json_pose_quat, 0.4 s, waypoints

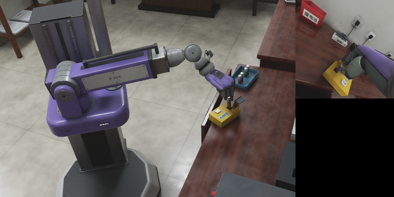R 189 624 87, 14 14 -98, 69 69 20, 0, tips 15 38 122, 16 61 122, 7 32 70, -8 28 64, -17 31 56. Camera 1146 284 990, -75 2 -66, 13 98 -12
{"arm": {"position": [0.189, 0.624, 0.087], "rotation": [0.039, 0.380, 0.920, 0.093], "gripper": 0.000, "thumb": [0.015, 0.038, 0.122], "index": [0.016, 0.061, 0.122], "middle": [0.007, 0.032, 0.070], "ring": [-0.008, 0.028, 0.064], "little": [-0.017, 0.031, 0.056]}}

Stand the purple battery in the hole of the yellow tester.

{"arm": {"position": [0.191, 0.625, 0.073], "rotation": [0.038, 0.382, 0.918, 0.094], "thumb": [0.018, 0.055, 0.115], "index": [0.017, 0.050, 0.119], "middle": [0.007, 0.033, 0.070], "ring": [-0.008, 0.028, 0.063], "little": [-0.017, 0.031, 0.057]}}
